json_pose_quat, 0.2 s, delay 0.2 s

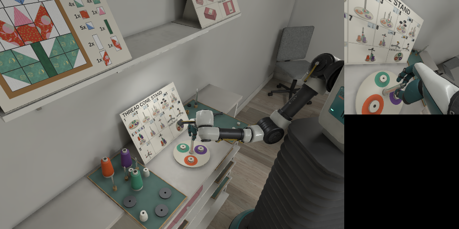R 488 -324 135, 0 0 -100, -2 -100 0, 15, tips 16 30 124, 26 62 125, 4 57 123, -10 41 57, -22 41 52. Base. Camera 749 517 941, -14 -78 -61, -99 17 1
{"arm": {"position": [0.488, -0.324, 0.135], "rotation": [0.000, 1.000, -0.010, 0.002], "gripper": 0.015, "thumb": [0.016, 0.030, 0.124], "index": [0.026, 0.062, 0.125], "middle": [0.004, 0.057, 0.123], "ring": [-0.010, 0.041, 0.057], "little": [-0.022, 0.041, 0.052]}, "base": [0.000, 0.000, 0.000]}

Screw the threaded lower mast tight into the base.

{"arm": {"position": [0.487, -0.323, 0.135], "rotation": [-0.001, 0.919, 0.394, -0.001], "gripper": 0.022, "thumb": [0.015, 0.028, 0.124], "index": [0.024, 0.065, 0.125], "middle": [0.006, 0.066, 0.124], "ring": [-0.010, 0.040, 0.064], "little": [-0.022, 0.039, 0.056]}}
